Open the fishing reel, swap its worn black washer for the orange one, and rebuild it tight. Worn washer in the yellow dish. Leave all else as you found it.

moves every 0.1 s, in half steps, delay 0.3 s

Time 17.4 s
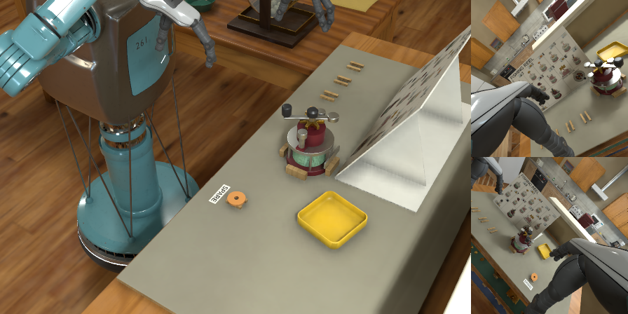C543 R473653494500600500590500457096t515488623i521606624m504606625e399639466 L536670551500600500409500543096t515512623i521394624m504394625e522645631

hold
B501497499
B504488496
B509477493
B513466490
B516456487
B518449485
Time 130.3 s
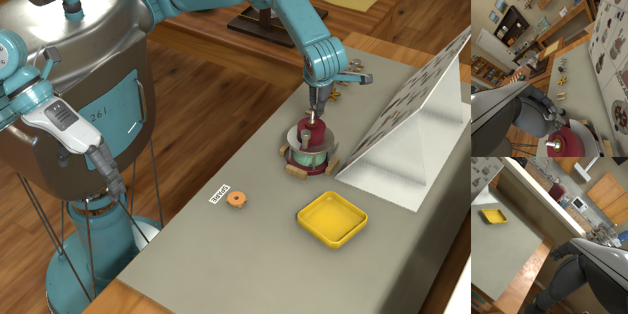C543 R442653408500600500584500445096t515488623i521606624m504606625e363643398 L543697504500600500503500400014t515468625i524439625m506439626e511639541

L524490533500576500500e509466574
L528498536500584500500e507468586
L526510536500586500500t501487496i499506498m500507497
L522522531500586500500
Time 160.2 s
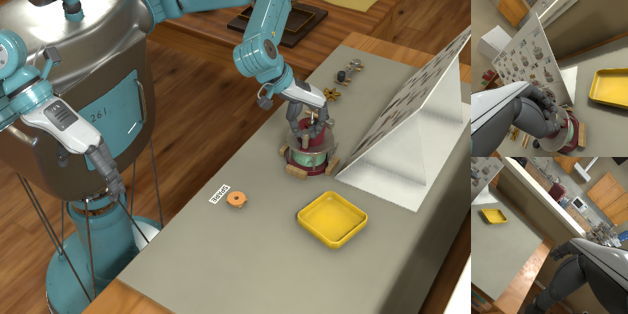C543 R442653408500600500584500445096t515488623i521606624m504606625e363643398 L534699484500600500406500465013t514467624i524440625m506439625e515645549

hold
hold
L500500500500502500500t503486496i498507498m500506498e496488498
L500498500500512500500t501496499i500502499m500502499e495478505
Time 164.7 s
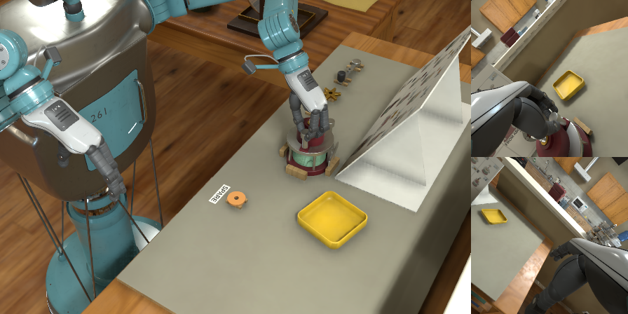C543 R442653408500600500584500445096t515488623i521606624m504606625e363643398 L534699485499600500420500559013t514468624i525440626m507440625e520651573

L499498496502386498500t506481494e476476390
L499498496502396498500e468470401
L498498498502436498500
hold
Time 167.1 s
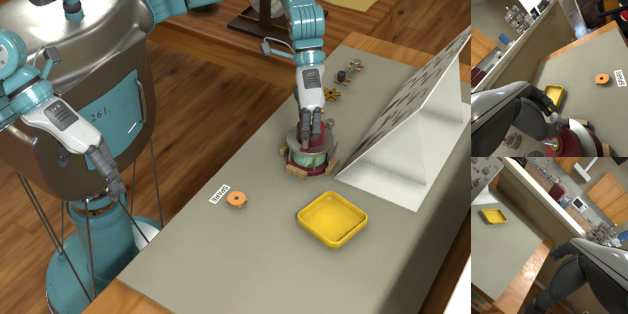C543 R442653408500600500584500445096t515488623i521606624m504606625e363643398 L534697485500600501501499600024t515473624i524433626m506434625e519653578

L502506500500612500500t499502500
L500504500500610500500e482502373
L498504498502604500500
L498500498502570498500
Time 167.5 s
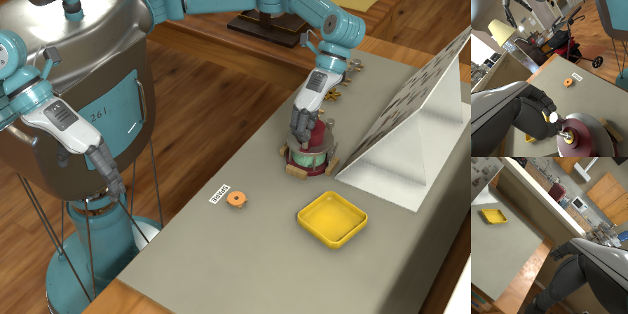C543 R442653408500600500584500445096t515488623i521606624m504606625e363643398 L535698485500600500570500571024t515472624i524433626m506434625e520659560

L498500500502530498500
hold
hold
hold
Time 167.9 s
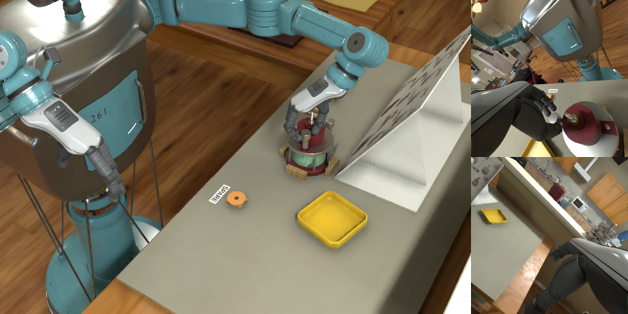C543 R442653408500600500584500445096t515488623i521606624m504606625e363643398 L534698484499600499596501528025t515473624i524433626m506434625e515658541

Lt500498500i500503500m500502500
L500500498t500495500i500506500m500505500
L500500498500498500500i500506500m500505500
Lt500496500i500507500m500505500
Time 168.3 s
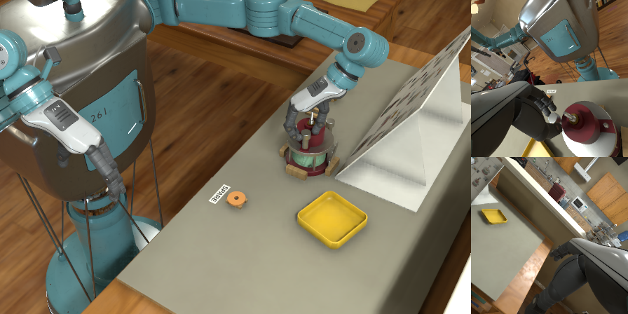C543 R442653408500600500584500445096t515488623i521606624m504606625e363643398 L535698484500600500596500528024t515473624i524434626m506434625e515658540

L500500500500494500500t500501500i500502500m500503500
L502500500500484500500t500493498i499505498m500503498
L502502500500450500500t501485495i498507497m500506497
L502502502500414500500t502479493i498510496m499508496e531500619
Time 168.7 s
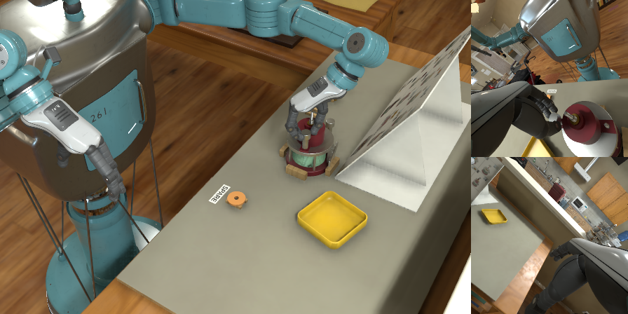C543 R441653408500600500584500445096t515488623i521606624m504606625e363643398 L534698484500600500596500530017t515470625i524439626m506439626e515658541

L502500502498394500500t502481494
L500500502498388500500i498511496
L500500502498392502500t502483494e503480601
L500498500498398502500
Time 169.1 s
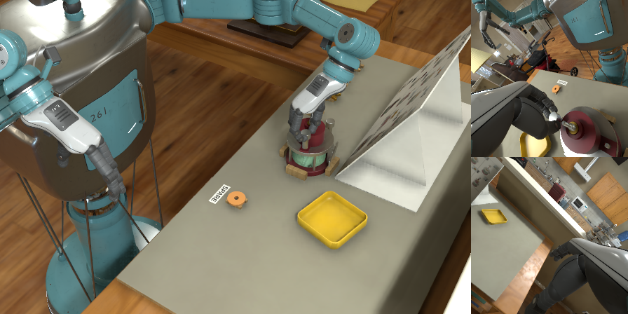C543 R442653408500600500584500445096t515488623i521606624m504606625e363643398 L535698484501600501567499574013t515467624i524439626m506439625e520658561

L500498500498404500500e489454553
L500500500498410500500
L500500500498412500500
L500500500498412502500e489454494
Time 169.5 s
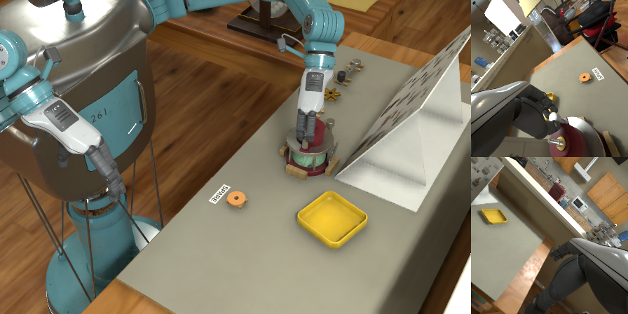C543 R442653408500600500584500445096t515488623i521606624m504606625e363643398 L534698484500600501499499600013t515468624i524440625m506440625e519652578

L498500500498410502500e487446476
L498500500500404500500
L500500498500396500500
L500500498500390500500e485464413
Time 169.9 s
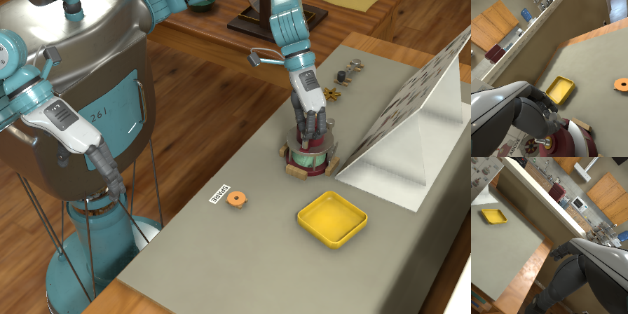C543 R442653408500600500584500445096t515488623i521606624m504606625e363643398 L534698484500600500439500580013t514467624i524440625m506439625e517642577

L500500498500388500500
L500500498502386500500
L500500498502386500500t504482494e475500396
L498496498500412500500
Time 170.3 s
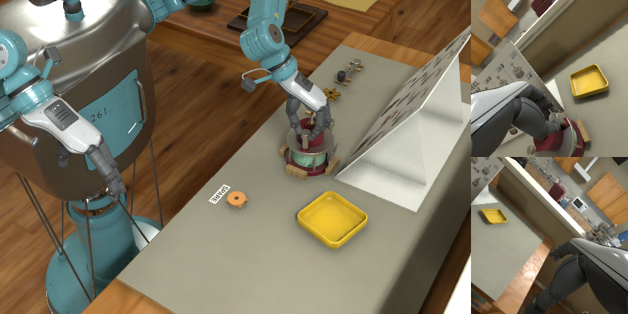C543 R441653408500600500584500445096t515488623i521606624m504606625e363643398 L534698484500600499401500514013t514468624i524440625m506440625e514635560

L498492500500456500500
L498492502
L500496500502498500500
hold
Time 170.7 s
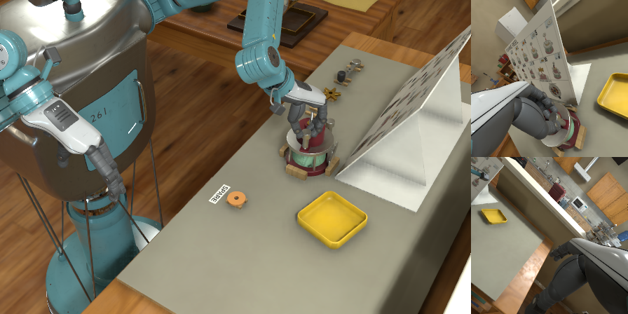C543 R442653408500600500584500445096t515488623i521606624m504606625e363643398 L534697484500600500410500455013t515468624i524440625m506440625e510635545

hold
hold
L500488502t503484495i498509497m500506498
L496476498500504500500t503486496m500505498
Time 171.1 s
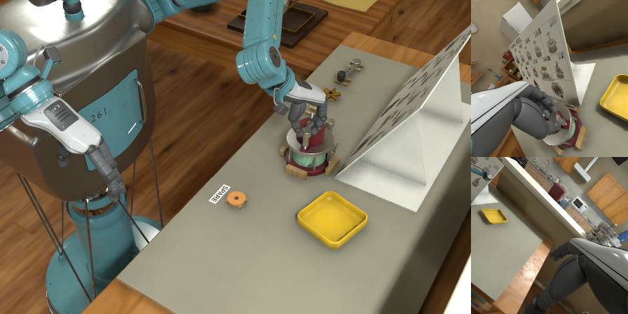C543 R442653408500600500584500445096t515488623i521606624m504606625e363643398 L534697484500600500411500455013t515468624i524440625m506440625e510635544

L482476482500524500500t502487496i498508497
L466486465500546500500t502488496m500504498e494484503
L456508454498564500500e499492508
L452534453500576500500t502489497i498508498e508506515
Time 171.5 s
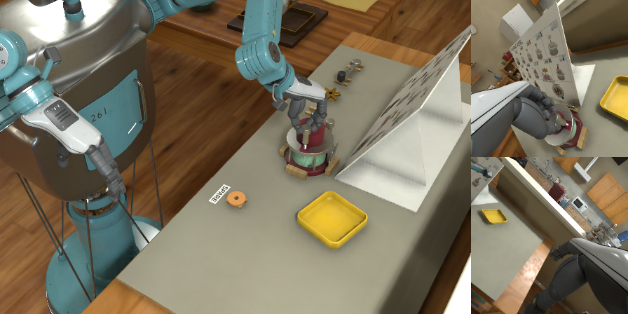C543 R442653408500600500584500445096t515488623i521606624m504606625e363643398 L533693483500600500408500461014t516468624i524439625m506440625e510633545

L464562465500580502500e523528527
L482580482500580502500e531542538
L493584493498576502500t501489497m501503499e533546545
L496578499498566500500
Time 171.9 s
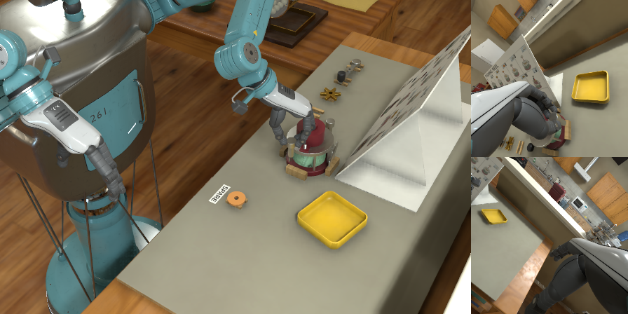C543 R441653408500600500584500445096t515488623i521606624m504606625e363643398 L524700474500600500401500512014t516468624i524439626m506440625e511634547

L498560500498540500500
L502542502
L502520500500502502500
hold
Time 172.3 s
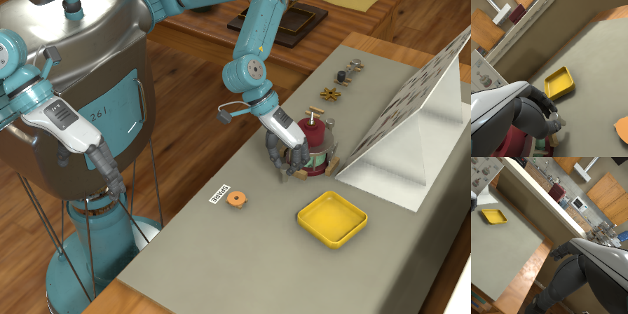C543 R442653408500600500584500445096t515488623i521606624m504606625e363643398 L523715473501600500416501554014t516468624i524439626m507440625e516643554

hold
hold
Lt501492498i499506498m500502499
Lt500497500i500502500m500501500
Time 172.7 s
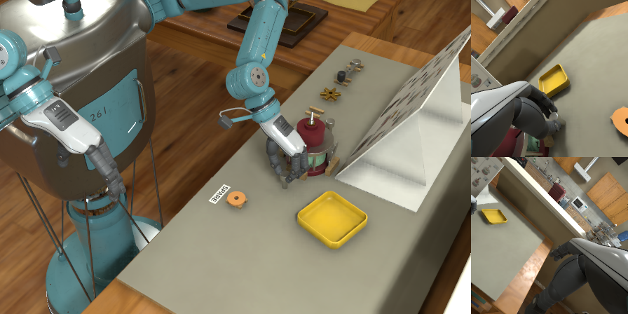C543 R442653408500600500584500445096t515488623i521606624m504606625e363643398 L523718473500600500416500555014t516468624i524439626m507440625e517645555

Lt500501500i500499500m500499500
L500498500t500501500
L500484500t500502500i499498500m500498500
L500464500t500502500i500497500m500497500
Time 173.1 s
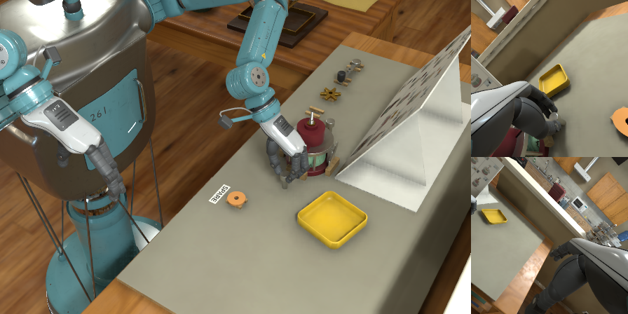C543 R442653408500600500584500445096t515488623i521606624m504606625e363643398 L523718473500600500416500555016t516470624i524438626m507439625e517645555

L500444500t500505500i500493500m500493500
L500432502t500511500i500488499m500489500e489462511
L503414504500494500500t500515500i500485499m500485500e484452512
L511400511500488500500t500518500i500483500m500483500e482450516
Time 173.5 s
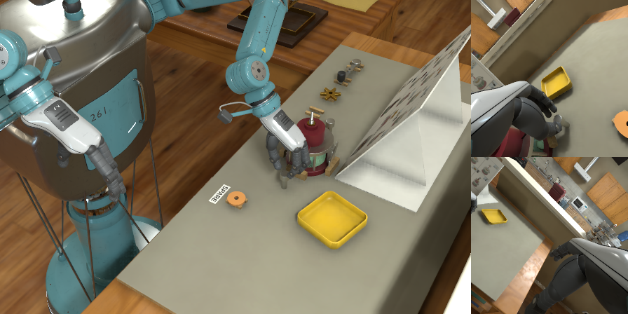C543 R442653408500600500584500445096t515488623i521606624m504606625e363643398 L523711473500600500416500555023t515472624i524435626m507435625e516642556

L520402529500486500500t500518500i500483500m500482500
L534420549500484500500t500515500i500485500m500485500
L550452569500482500500
L556482578502482500500
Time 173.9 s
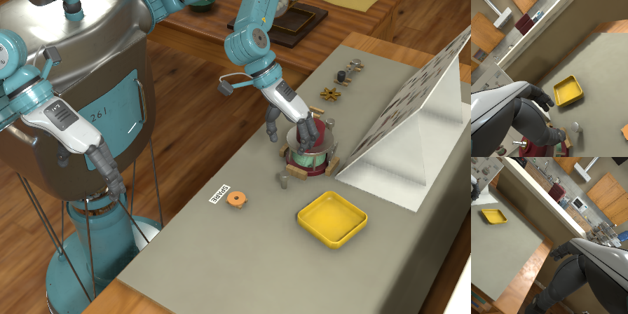C543 R441653408500600500584500445096t515488623i521606624m504606625e363643398 L525692476500600499413500549062t515492625i524415626m507415625e513632561

L552502569502486500500i500499500e502508559
L538508551500490500500e500506544
L518506529
L507502509
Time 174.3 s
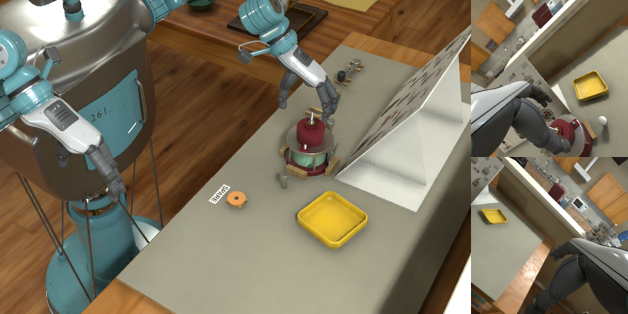C543 R442653408500600500584500445096t515488623i521606624m504606625e363643398 L536686491500600500408500538080t515501625i524406625m507406625e513632574

hold
hold
hold
hold
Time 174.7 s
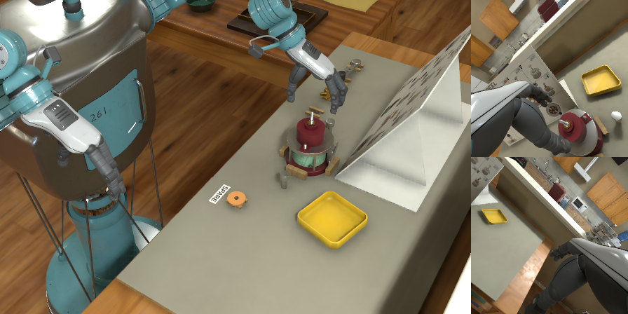C543 R442653408500600500584500445096t515488623i521606624m504606625e363643398 L538686494500600499407500536080t515501625i524406625m507406625e513632577

hold
L500516500t500496500i500505500m500505500
L500534498502498500500
L500550500t500496500m500505500
L500556500t500496500i500504500m500505500
L500558500t500496500i500505500m500505500
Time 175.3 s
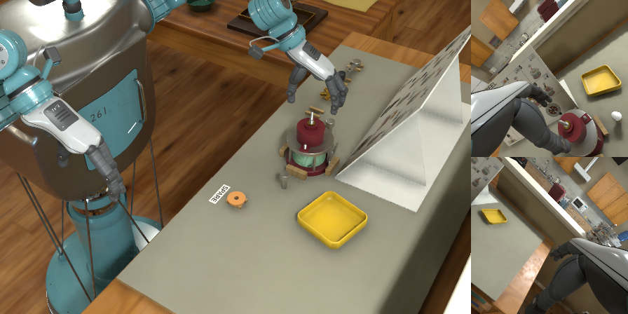C543 R441653408500600500584500445096t515488623i521606624m504606625e363643398 L538689494500600500407500536076t515499625i524408626m507409625e514634576

L500554500t500496500m500505500e507516495
L500540500t500496500i500505500m500505500
L500520500t500496500i500505500m500505500
L500508500t499500500i500505500m500505500
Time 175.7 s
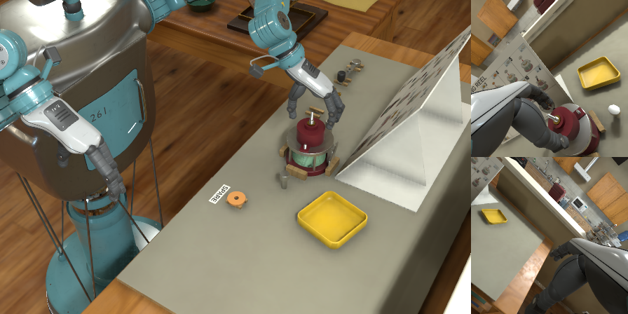C543 R442653408500600500584500445096t515488623i521606624m504606625e363643398 L538700494500600500406500535065t515495625i524414625m507415625e516638575

Lt500501500i500505500m500499500
Lt500495500i500501500m500502500
Lt501489500i500502500m500504499
L498500500t501484499i499504499m500507498
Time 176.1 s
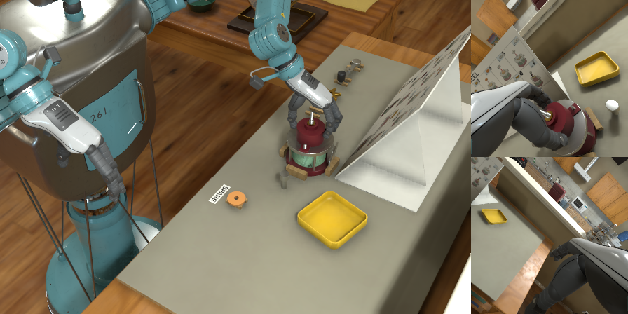C543 R442653408500600500584500445096t515488623i521606624m504606625e363643398 L538704494500600500406500535060t515494624i524418626m507419625e516639575

Lt501486499i499506499
Lt501486499i499507499m500508499
hold
L500498500
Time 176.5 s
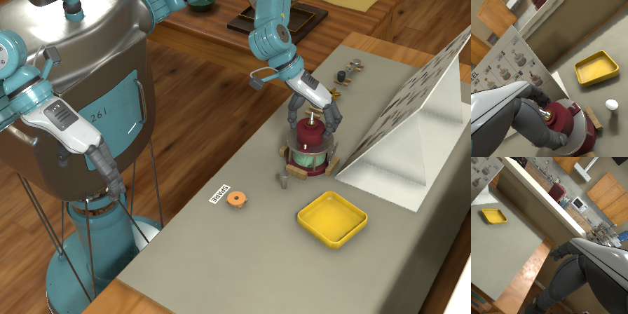C543 R442653408500600500584500445096t515488623i521606624m504606625e363643398 L538704494500600500406500535058t515491624i524418625m507418625e516639575

L500486500
L500472500
L500460500
L500452500
L500446500
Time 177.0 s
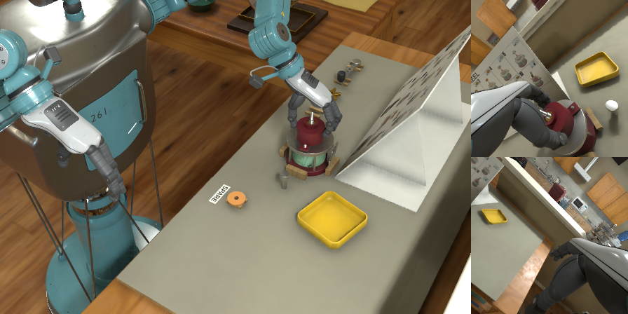C543 R442653408500600500584500445096t515488623i521606624m504606625e363643398 L538702494500600500406500535058t516491624i524418625m507419625e516638575

L500446500
L500446500e489476507
L496450499e488474502
L480460495500502498500
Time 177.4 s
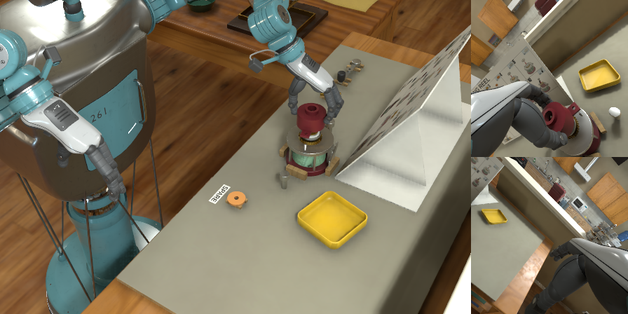C543 R442653408500600500584500445096t515488623i521606624m504606625e363643398 L538691494500600500406500535058t516491624i524419625m507419625e514635576

L457472488500504498500
L430486481500508500500
L410494476500510500500
L404506475500510500500
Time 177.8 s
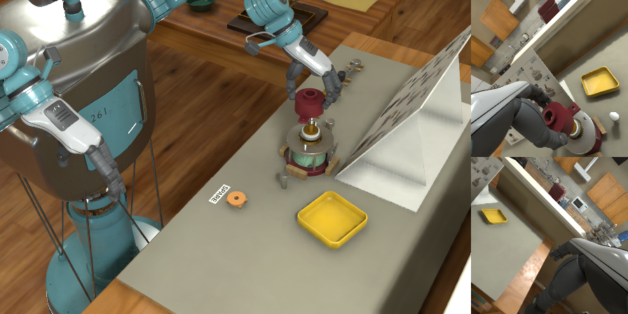C543 R442653408500600500584500445096t515488623i521606624m504606625e363643398 L534682493501600500407500537058t516491624i524419625m507419625e512630576

L404516477500508502500e489478464
L412536479500508502500e493486461
L424554480500510500500e498500453
L444576485500510500500e506516454
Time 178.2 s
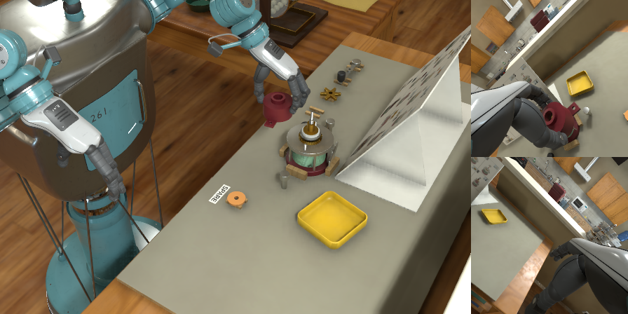C543 R442653408500600500584500445096t515488623i521606624m504606625e363643398 L514683488501600500410501543058t516491624i524419625m507419625e510626570

L461588491500510502500
L476596495500510502500
L488598496500510500500
L494592499500508500500e516546472
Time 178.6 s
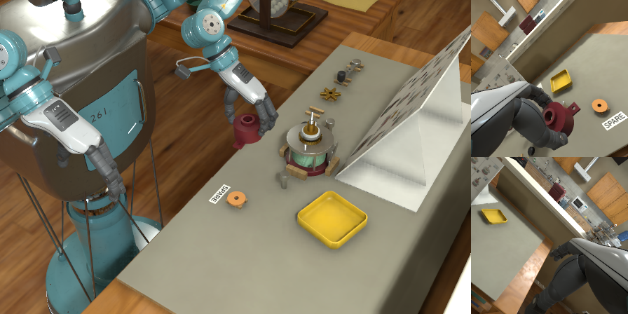C543 R442653408500600500584500445096t515488623i521606624m504606625e363643398 L502698484501600500413501549058t516491624i524419625m507419625e511628560

L498578500500506500500
L500556500500504500500
L500538502
L500518502
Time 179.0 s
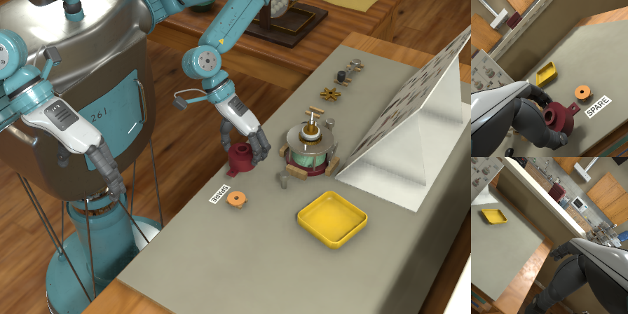C543 R442653408500600500584500445096t515488623i521606624m504606625e363643398 L500717484501600500416500554058t516491624i524419625m507419625e514638554

hold
Lt499486499i500507500
hold
Lt500490500i500505500m500506499
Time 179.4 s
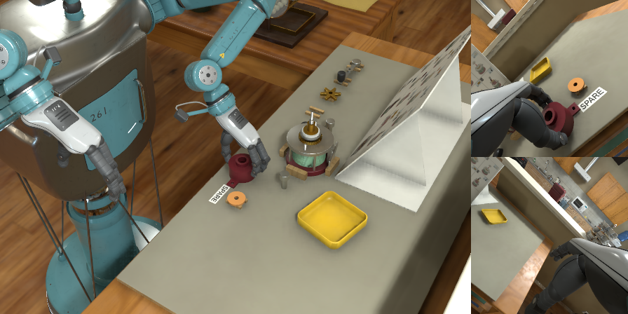C543 R442653408500600500584500445096t515488623i521606624m504606625e363643398 L500722484501600500416500555058t516491624i524419625m507419625e515642553

Lt500497500i499502500m500502500
Lt501500500i499499500m500499500
Lt501501500i500498500
L500498500t500501500i500498500m500498500
L500490498t500502500i500497500m500498500
L500478498t500505500i500493500m500493500
L502466500t500506500i500493500m500492500
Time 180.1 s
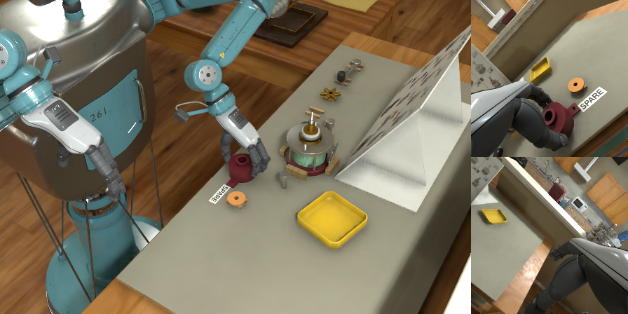C543 R442653408500600500584500445096t515488623i521606624m504606625e363643398 L500722484501600500416500555061t516493624i524417625m507417625e515642553

L500456500t500503500e492468515
L500444500e488462517
L502432500i500499500e487462523
L510414503500496500500e484456532
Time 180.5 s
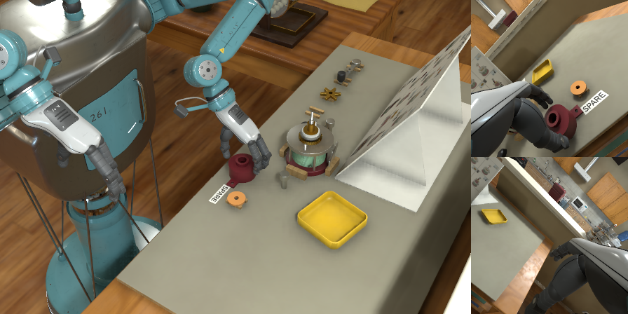C543 R442653408500600500584500445096t515488623i521606624m504606625e363643398 L500716484501600500416500555073t516498624i524410625m507410626e514637555

L521404507500490502500e481454538
L543408510500488502500
L567424515500488500500
L586454521500486500500
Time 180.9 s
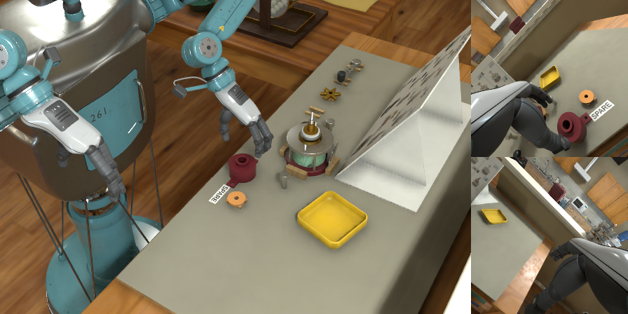C543 R442653408500600500584500445096t515488623i521606624m504606625e363643398 L501701485501600500415501553075t515498624i524409625m507408626e511628562

L600480525500486500500
L603496528502486500500e509518538
L601500527500486498500e506516529
L584504521500488498500
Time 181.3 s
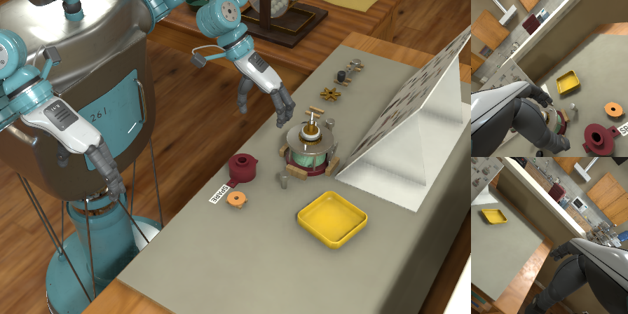C543 R442653408500600500584500445096t515488623i521606624m504606625e363643398 L516687488500600500410500544075t515498624i524409625m507408626e511628572

L560510516500492498500
L531508508
hold
L500500500
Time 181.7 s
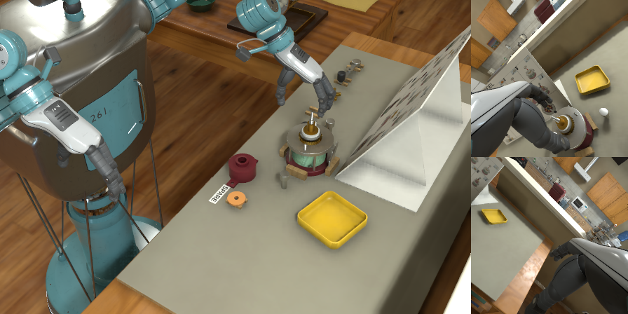C543 R442653408500600500584500445096t515488623i521606624m504606625e363643398 L536687493500600500407500536075t515498624i524409625m507408626e513632576

hold
hold
hold
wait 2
L500516498t500497500i500503500m500503500
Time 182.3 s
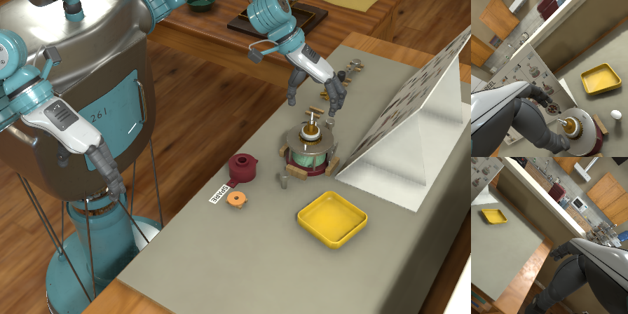C543 R442653408500600500584500445096t515488623i521606624m504606625e363643398 L538688494500600500407500536075t515498624i524409625m507408626e513632577

L500534498t500495500i500505500m500505500
L500550500
L500556500t500495500i500505500m500505500
L500558500t500495500i500505500m500505500e509520493
L500556500e507518489
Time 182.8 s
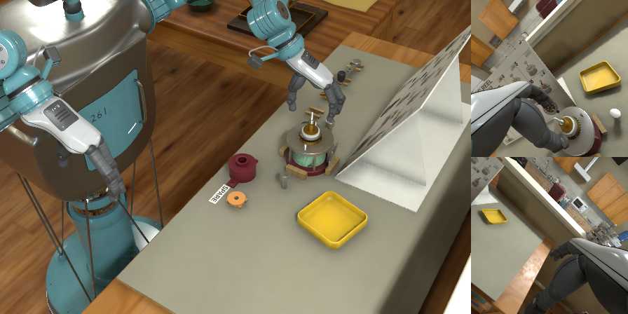C543 R442653408500600500584500445096t515488623i521606624m504606625e363643398 L538694494500600500407500536067t516494624i524413625m507413626e514635576

L500540500i500501500e505512493
L500520500t500493500i500504500m500504499
L500508500t500499500i500501500m500501500
hold
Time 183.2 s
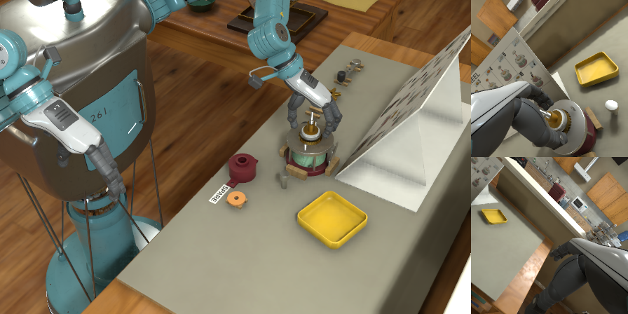C543 R442653408500600500584500445096t515488623i521606624m504606625e363643398 L538705494500600500407500535058t516490624i524417625m507417626e516639574

Lt499502500i500498500m500498500
hold
Li500499500
hold
hold
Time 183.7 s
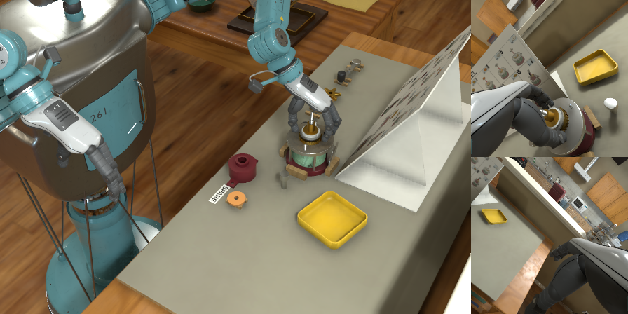C543 R442653408500600500584500445096t515488623i521606624m504606625e363643398 L538706494500600500407500536056t515488624i524418625m507417625e516639574

Lt500495500i500505500m500505500
hold
Lt500495500i500505500m500505500
Lt500496500i500505500m500505500
Lt500496500i500505500m500505500
Lt500501500i500505500m500505500
Lt500500499i500501500m499500500
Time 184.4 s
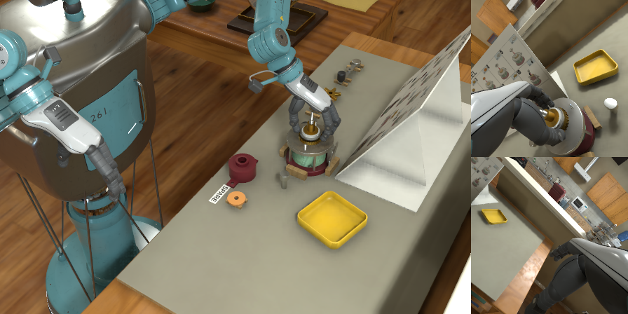C543 R442653408500600500584500445096t515488623i521606624m504606625e363643398 L538706494500600500407500536046t515484625i524423625m507423625e516639574

Lt500495499i500502499m500501499
Lt501491499m500501499
Lt501492500m500502500
Li499503500m500503500
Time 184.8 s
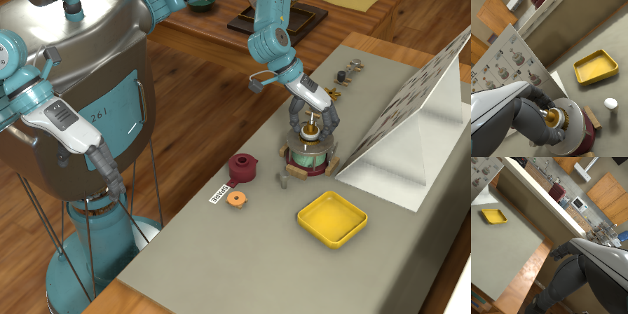C543 R442653408500600500584500445096t515488623i521606624m504606625e363643398 L538706494500600500407500536043t515483624i524426625m506426625e516639574

Li499504500
L500498500t500495499m500504499
L500490500
L500478500
L500466500
L500458500
